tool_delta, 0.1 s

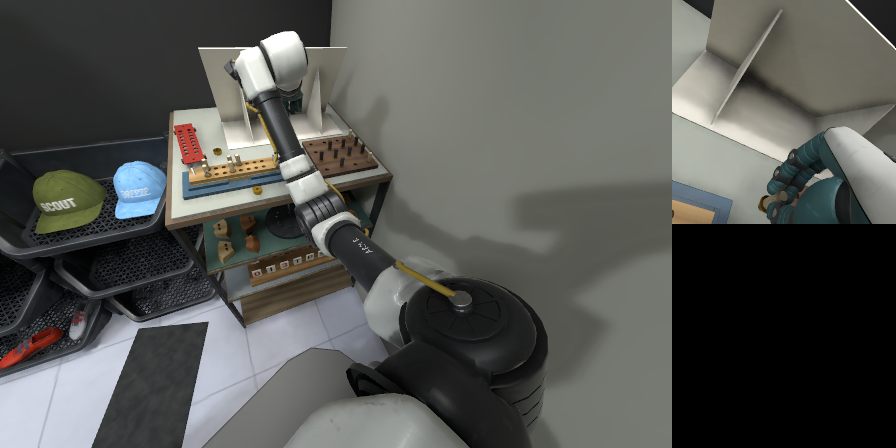R -118 323 623, 0 100 6, -19 -6 98, 3, tips 15 38 125, 24 56 125, 6 56 126, -10 42 58, -22 41 52. Base. Head -46 45. Camera 456, 7 76 64, 100 -9 0

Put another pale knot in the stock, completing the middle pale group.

R550471498500501491497t501508498i499496499m501496498r500499500l500500500 B500500500
